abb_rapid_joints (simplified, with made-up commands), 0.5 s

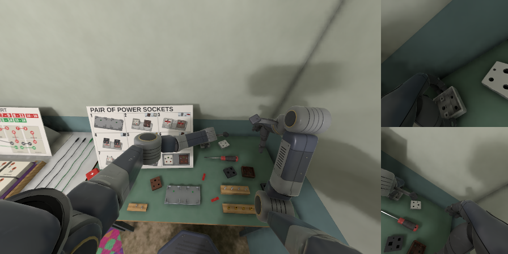R joints 6 42 -4 110 5 -115 1, 507 -210 280, 0 0 -100, 100 0 0, 96, tips 15 -12 123, 21 106 124, 4 106 125, -13 107 122, -28 104 102. L joints -5 65 -91 38 36 -56 78, 659 8 19, 1 0 -100, -97 -26 -1, 53, tips 15 -12 124, 24 -81 125, 7 -81 125, -10 -43 56, -22 -42 51. Torso joints 629. Base. Camera 116 13 693, 70 12 -70, 17 -99 0
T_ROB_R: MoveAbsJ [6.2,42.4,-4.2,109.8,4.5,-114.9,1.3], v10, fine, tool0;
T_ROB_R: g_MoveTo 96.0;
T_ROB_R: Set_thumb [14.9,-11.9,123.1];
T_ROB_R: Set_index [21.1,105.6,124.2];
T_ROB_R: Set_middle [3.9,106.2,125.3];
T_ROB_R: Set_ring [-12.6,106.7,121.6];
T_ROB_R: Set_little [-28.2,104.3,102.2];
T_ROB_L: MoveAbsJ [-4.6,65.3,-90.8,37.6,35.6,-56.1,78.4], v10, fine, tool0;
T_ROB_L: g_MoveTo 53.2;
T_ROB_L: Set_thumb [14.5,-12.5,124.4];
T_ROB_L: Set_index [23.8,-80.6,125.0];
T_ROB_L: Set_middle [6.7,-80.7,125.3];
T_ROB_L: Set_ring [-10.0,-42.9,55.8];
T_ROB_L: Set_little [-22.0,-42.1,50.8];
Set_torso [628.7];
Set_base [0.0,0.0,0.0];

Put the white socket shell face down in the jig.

T_ROB_L: MoveAbsJ [1.2,73.9,-88.5,51.2,39.8,-68.2,75.7], v200, fine, tool0;
T_ROB_L: g_MoveTo 38.4;
T_ROB_L: Set_thumb [15.0,-27.4,123.2];
T_ROB_L: Set_index [23.3,-74.2,124.4];
T_ROB_L: Set_middle [6.3,-71.8,123.2];
T_ROB_L: Set_ring [-10.2,-43.2,55.7];
T_ROB_L: Set_little [-21.7,-42.1,50.7];
Set_base [-0.1,0.1,0.0];
